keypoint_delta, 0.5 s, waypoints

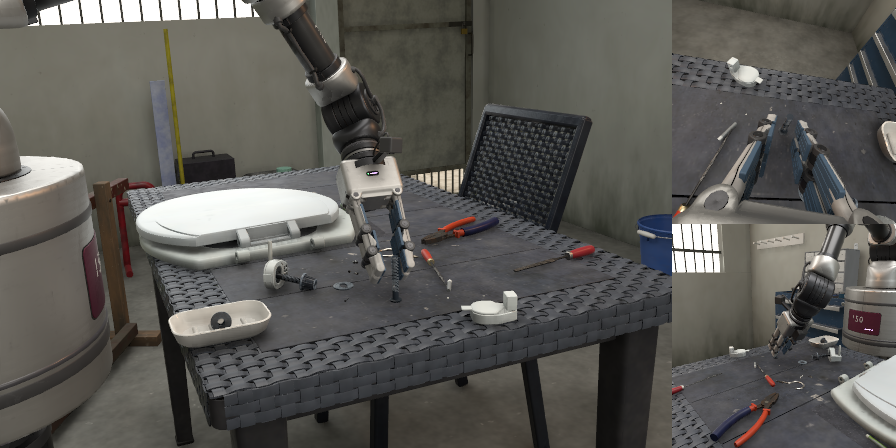R 59 307 890, 16 75 -64, -97 0 -25, 29. Camera 356, -1 27 96, 100 5 0

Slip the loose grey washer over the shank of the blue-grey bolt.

R493465515492503499501503504
